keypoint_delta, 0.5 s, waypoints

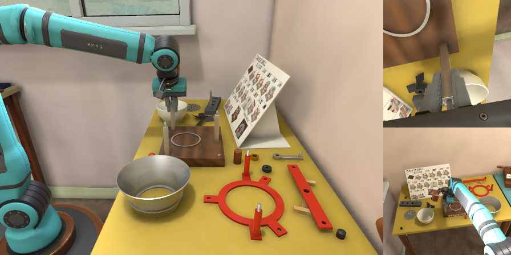R -77 338 872, 1 93 38, -100 0 3, 14. Base. Camera 455, -1 43 90, 100 2 0

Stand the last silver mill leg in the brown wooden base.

R499524501488499500516499499 B500500500
